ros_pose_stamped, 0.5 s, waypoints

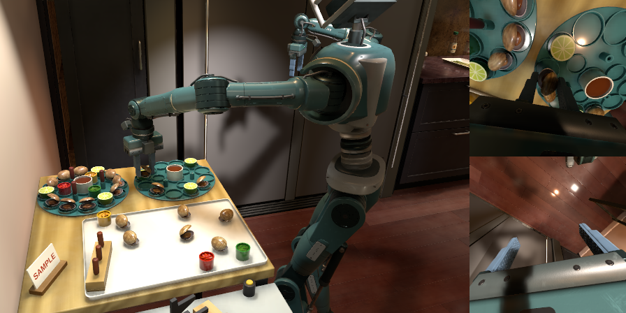R 324 -451 258, 0 0 -100, 0 100 0, 110. L 555 358 65, -1 1 -100, -50 -86 0, 35. Base. Camera -159 1307 671, 36 -83 -42, -91 -41 4
right_pose: {position: {x: 0.3236, y: -0.4509, z: 0.2578}, orientation: {x: 0.000, y: 1.000, z: 0.000, w: 0.000}}
right_gripper: {position: 0.1100}
left_pose: {position: {x: 0.5547, y: 0.3584, z: 0.0650}, orientation: {x: -0.965, y: 0.261, z: 0.006, w: 0.001}}
left_gripper: {position: 0.0347}
base: {forward: 0.0000, left: 0.0000, turn_left: 0.000}

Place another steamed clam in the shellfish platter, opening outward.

right_pose: {position: {x: 0.3237, y: -0.4508, z: 0.2578}, orientation: {x: 0.000, y: 1.000, z: 0.000, w: 0.000}}
left_pose: {position: {x: 0.5543, y: 0.3590, z: 0.0274}, orientation: {x: -0.964, y: 0.264, z: 0.004, w: 0.005}}
left_gripper: {position: 0.0457}
base: {forward: 0.0000, left: 0.0001, turn_left: 0.000}
